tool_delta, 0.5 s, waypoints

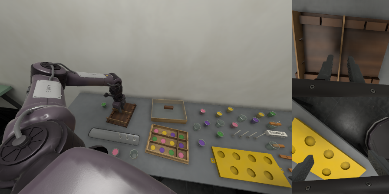R 563 550 16, 0 100 0, -80 0 -59, 110. L -193 662 495, 0 100 0, 27 0 96, 28. Base. Head 32 46. Camera 1565, 0 73 69, 100 0 0

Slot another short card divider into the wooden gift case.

R500500500 L501500522500500500500 B500500500
